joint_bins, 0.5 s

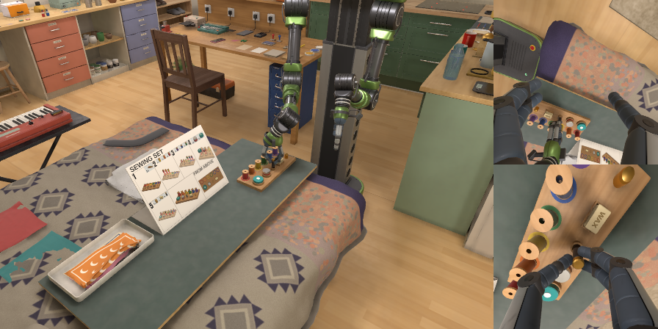R joints -27 18 73 -39 -86 -97, 562 -51 74, 0 2 -100, -57 82 2, 7, tips 0 -12 145, 12 12 147, -12 12 146. L joints -2 5 122 -14 -89 -162, 517 231 257, 1 0 -100, 94 34 1, 100, tips 0 59 146, 12 -58 146, -12 -58 146. Torso joints 615. Base. Camera 1828 671 1042, -68 -47 -56, -56 83 -1

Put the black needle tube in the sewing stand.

130 126 130 131 130 127 0 128 131 127 128 126 127 128 127 128 128 128 128 128 128 128 202 128 128 128 128 128 128 128 128 128 128 128 128 128
